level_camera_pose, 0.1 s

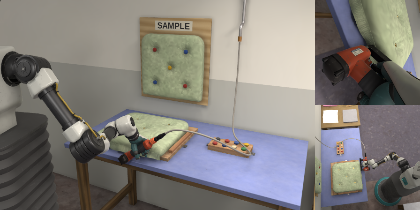R -77 728 1312, 35 89 -29, 17 25 95, 29, tips 26 40 90, 14 120 117, 6 48 82, -10 44 77, -26 43 59. Base. Camera 749, 0 32 95, 100 1 0
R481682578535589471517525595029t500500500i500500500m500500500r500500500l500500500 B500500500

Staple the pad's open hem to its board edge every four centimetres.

R481681580533589470522523595015t493507489i501508494m500498486r501497477l505489501
